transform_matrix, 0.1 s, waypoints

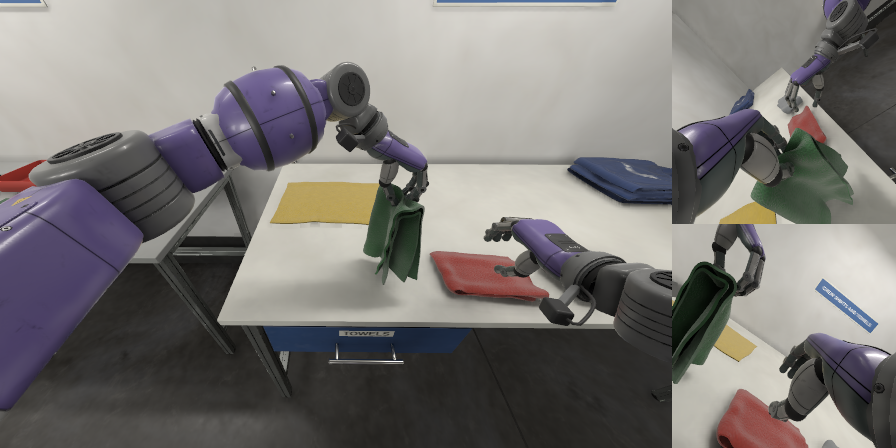R 478 -311 965, 50 0 -87, 87 0 50, 46, tips 15 17 124, 21 78 125, 4 77 125, -13 77 122. L 556 -128 1034, 4 -9 -100, -3 100 -9, 12, tips 17 -38 122, 21 -64 125, 4 -64 125, -13 -62 121. Base. Head 0 40. Camera 182 0 1287, 76 0 -65, 0 -100 0
right matrix: 0.004 0.866 0.501 0.478 1.000 -0.003 -0.002 -0.311 0.000 0.501 -0.866 0.965; gripper: 0.046; thumb: 0.015 0.017 0.124; index: 0.021 0.078 0.125; middle: 0.004 0.077 0.125; ring: -0.013 0.077 0.122
left matrix: -0.999 -0.030 0.037 0.556 -0.033 0.995 -0.092 -0.128 -0.034 -0.093 -0.995 1.034; gripper: 0.012; thumb: 0.017 -0.038 0.122; index: 0.021 -0.064 0.125; middle: 0.004 -0.064 0.125; ring: -0.013 -0.062 0.121
base: 0.000 0.000 0.000
head: 0.001 0.701

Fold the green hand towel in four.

right matrix: 0.004 0.860 0.510 0.478 1.000 -0.003 -0.002 -0.310 0.000 0.510 -0.860 0.965; thumb: 0.015 0.016 0.124; index: 0.021 0.077 0.125; middle: 0.004 0.076 0.125
left matrix: -0.999 -0.032 0.040 0.556 -0.035 0.996 -0.084 -0.130 -0.037 -0.086 -0.996 1.027; gripper: 0.000; thumb: 0.018 -0.054 0.116; index: 0.021 -0.054 0.121; middle: 0.004 -0.061 0.123; ring: -0.012 -0.061 0.122
base: 0.000 -0.001 0.000
head: 0.007 0.701
